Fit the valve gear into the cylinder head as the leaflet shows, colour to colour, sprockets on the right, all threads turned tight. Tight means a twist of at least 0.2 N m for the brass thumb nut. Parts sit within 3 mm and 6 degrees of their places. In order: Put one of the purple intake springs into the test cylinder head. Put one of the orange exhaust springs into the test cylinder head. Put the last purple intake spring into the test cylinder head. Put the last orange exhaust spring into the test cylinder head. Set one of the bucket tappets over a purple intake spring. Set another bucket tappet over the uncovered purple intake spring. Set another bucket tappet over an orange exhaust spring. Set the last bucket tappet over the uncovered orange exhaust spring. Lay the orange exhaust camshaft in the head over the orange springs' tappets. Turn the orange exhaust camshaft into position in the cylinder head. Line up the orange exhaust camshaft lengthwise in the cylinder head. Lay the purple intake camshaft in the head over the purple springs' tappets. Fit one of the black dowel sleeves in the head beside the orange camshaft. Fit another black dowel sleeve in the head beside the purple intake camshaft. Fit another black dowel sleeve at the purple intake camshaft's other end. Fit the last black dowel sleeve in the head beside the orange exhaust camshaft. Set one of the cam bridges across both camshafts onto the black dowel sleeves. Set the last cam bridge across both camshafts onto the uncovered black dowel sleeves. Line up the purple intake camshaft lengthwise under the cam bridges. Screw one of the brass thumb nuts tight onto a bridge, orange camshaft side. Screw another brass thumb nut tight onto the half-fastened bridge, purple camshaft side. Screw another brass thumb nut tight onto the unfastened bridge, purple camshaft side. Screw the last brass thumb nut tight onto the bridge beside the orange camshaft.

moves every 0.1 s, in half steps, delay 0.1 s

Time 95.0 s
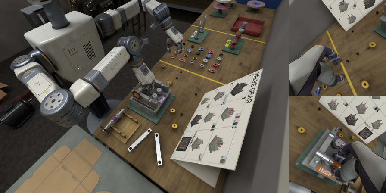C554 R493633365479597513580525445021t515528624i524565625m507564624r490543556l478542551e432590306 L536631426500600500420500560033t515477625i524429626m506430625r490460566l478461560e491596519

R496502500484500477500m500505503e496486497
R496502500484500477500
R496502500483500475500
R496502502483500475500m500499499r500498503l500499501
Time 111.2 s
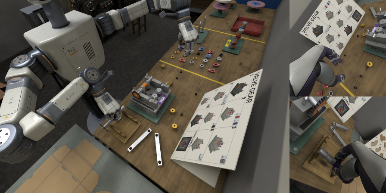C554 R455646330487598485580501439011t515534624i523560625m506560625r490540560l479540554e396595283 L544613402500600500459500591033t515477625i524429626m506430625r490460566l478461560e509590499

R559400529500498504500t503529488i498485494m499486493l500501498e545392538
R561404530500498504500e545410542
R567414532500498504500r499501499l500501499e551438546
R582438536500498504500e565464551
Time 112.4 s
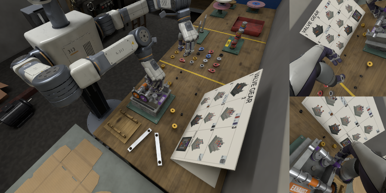C554 R504625353477596484581510443011t515534624i523559625m506560625r490542556l478542551e436573316 L545614403500600500459500591033t515477625i524429626m506430625r490460566l478461560e509589499

hold
R500500500
hold
hold
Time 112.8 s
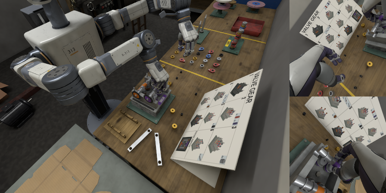C554 R507628355478596484582509443011t515534624i523559625m506560625r490542556l478542551e438575318 L544613403500600500459500591033t515477625i524429626m506430625r490460566l478461560e509589499

R501498502499498503500
R501498502499498507500
R501498502499496507500
R501498502499496507500
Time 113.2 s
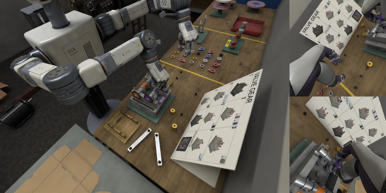C554 R508628355476596484582511444011t515534624i523559625m506560625r490542556l478542551e438575319 L545614403500600500459500591033t515477625i524429626m506430625r490460566l478461560e509589499

R500500500
R500504500499500503500
R500508500
R500514500
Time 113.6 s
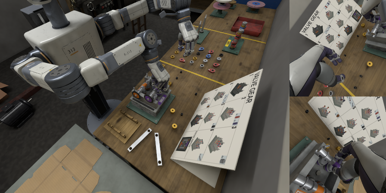C554 R508629355473595483583513445011t515534624i523559625m506560625r490542556l478542551e439576319 L545614403500600500459500591033t515477625i524429626m506430625r490460566l478461560e509589499

R500520500
R500522500
R500512500
R499504503
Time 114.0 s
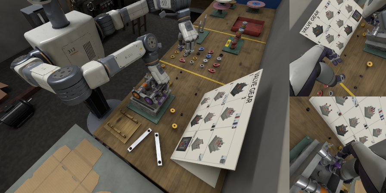C554 R508633355473595483583513445011t515534624i523559625m506560625r490542556l478542551e439578319 L545614403500600500459500591033t515477625i524429626m506430625r490460566l478461560e509589499

hold
hold
R500498500
R500500500t501515495i499493498m499492497
Rt500501500i500499500m500499500
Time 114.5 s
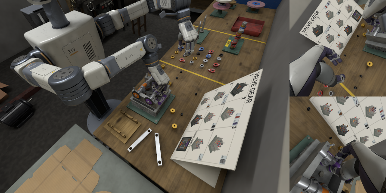C554 R508633355473595483583513445011t515534624i523560625m506560625r490542556l478542551e439578319 L545614403500600500459500591033t515477625i524429626m506430625r490460566l478461560e509589499

Rt500498500i500502500m500502500
Rt500496500i500504500m500504500
Rt500494500i500506500m500506500r500499502l500499501
Rt501495500m500505500r500497503l501497503
Rt501497500i500502500m500502500r500499506l500499504
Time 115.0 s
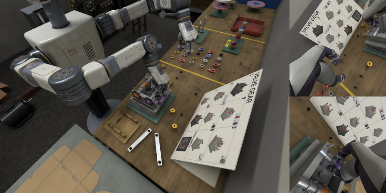C554 R508633355473595483583513445020t514530624i523564625m506565625r490542556l478542551e440578319 L545614403500600500459500591033t515477625i524429626m506430625r490460566l478461560e509589499

Rr500499504l500499503
Rr500500503l500499506
Rr500500502
Rt500501500r500500502l501500504
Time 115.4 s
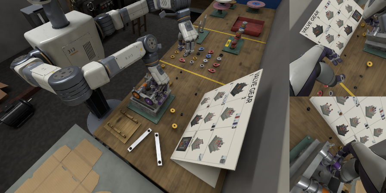C554 R508633355473595483583513445025t515527624i523566625m506567625r490540562l478539556e440578319 L544614403500600500459500591033t515477625i524429626m506430625r490460566l478461560e509589499

Rr500500502
Rr500500502
Rr500500502
hold
R499496498500498500500r500500501 L502500504500502500500t500494500i500507500m500505500
R493476490502496499500 L513500527500512500500
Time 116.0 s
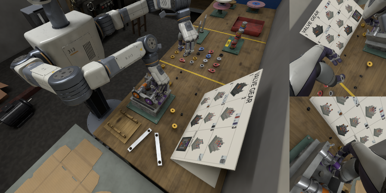C554 R508633355473595483583513445024t515528624i523566625m506567625r490540565l479539560e440578319 L544614403500600500459500591033t515477625i524429626m506430625r490460566l478461560e509589499

R484452477503492496500 L525506550500520500500t500494500m500505500
R471436454505486493500e448466443 L525536555500530500500t501495499i499503499m500502499
R458434436507478492500 L518572542500536500500t500500499i500501500m500501500
R446450417509474491500 L513600527500540500500t500499500m500501500
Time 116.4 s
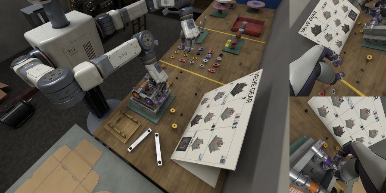C554 R506627352475595483585513449024t515528624i523566625m506567625r490540566l479539560e434574313 L548615409500600500468500595021t515471625i524436626m506435625r490460566l478461560e506591503

R440474405509474491500 L509612518500540500500t500501500
R438492401509476491500 L507614514500540500500
R438498401509476491500e378526419 L508612516500536500500
R439504403512476492500e375532432 L506594513500528500500
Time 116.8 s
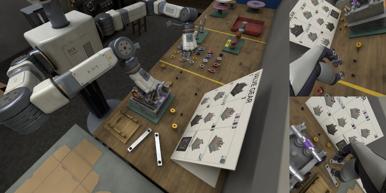C554 R493618332486598485594509467024t515528624i523566625m506567625r490540566l479539560e413575294 L550638415499600500499500600019t515470624i524436626m506436625r490460566l478461560e505596505

R439510403512476492500e374540443 L504570507499516498500
R439522403513476494500e378550455 L501538502499508498500
R440530405511476495500e382546468
R442540408511476495500 Le502496499
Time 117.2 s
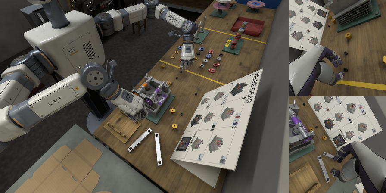C554 R481621313494599491599505485024t515528624i523566625m506567625r490540566l479539560e387583281 L551653417500600500513500599019t515470624i524436626m506436625r490460566l478461560e506599503

R446544413510476493500
R456540428509480496500
R467532445507484496500
R483516470
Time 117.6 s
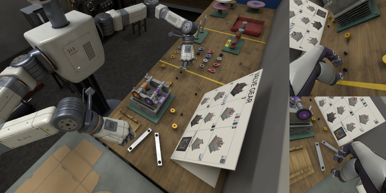C554 R470629295499600498600501501024t515528624i523566625m506567625r490540566l479539560e367592279 L551653417500600500513500599019t515470624i524436626m506436625r490460566l478461560e506599503

R492506488
hold
hold
hold
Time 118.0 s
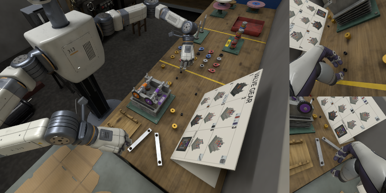C554 R468631291500600500600500505024t515528624i523566625m506567625r490540566l479539560e363594279 L551653417500600500513500599019t515470624i524436626m506436625r490460566l478461560e506599503

L500518500
L500536500
L498542501
L500536500
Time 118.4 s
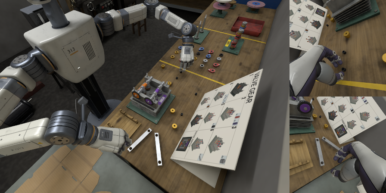C554 R468631291500600499600500505024t515528624i523566625m506567625r490540566l479539560e363594279 L551656417500600500513500599019t515470624i524436626m506436625r490460566l478461560e506599503

L500522500
hold
hold
Lt500496500i500507499m500505500
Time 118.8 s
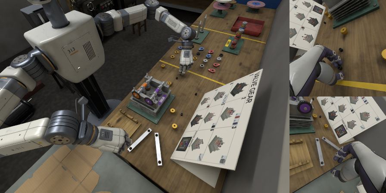C554 R468631291500600499600500505024t515528624i523566625m506567625r490540566l479539560e363594279 L551661417500600500513500599019t515470624i524437626m506436625r490460566l478461560e507601502

hold
Li500506500m500505500
Lt500497500i500504500m500505500
Lt500497500i500505500m500505500
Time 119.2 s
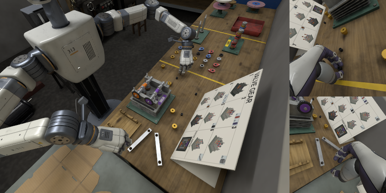C554 R468631291500600499600500505024t515528624i523566625m506567625r490540566l479539560e363594279 L551661417500600500513500599009t515467624i524443626m506442625r490460566l478461560e507601503

Lt500497501i500506500m500505500
Lt500499500i499501500m500501500
Lt500496499i499501499m500501499r500499498l501500499
L497496499i499500499r500500497l501500497
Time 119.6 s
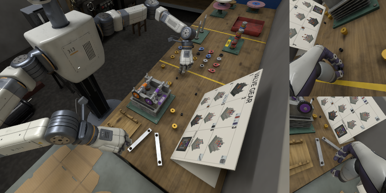C554 R468631291500600499600500505024t515528624i523566625m506567625r490540566l479539560e363594279 L551661417500600500513500599005t515466625i524447626m506445626r490460566l478461559e507600503

L490472494500506500500t501493498i500504499m500505498r500500497
L480442487500512500500r500500497
R500500500 L466418476500520500500r500499498l500499498
L454404469500526500500e512478488
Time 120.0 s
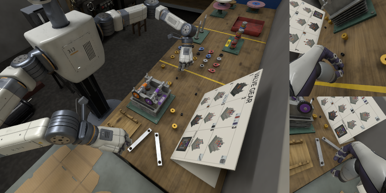C554 R468631291500600499600500505024t515528624i523566625m506567625r490540566l479539560e363594279 L548654415500600500518500598004t516465624i525447626m507445626r490460562l479461557e507600503

L449398465500530500500e514476478
L449398465501532502500e517476472
L442404459501532502500e521476465
L436414456500532500500
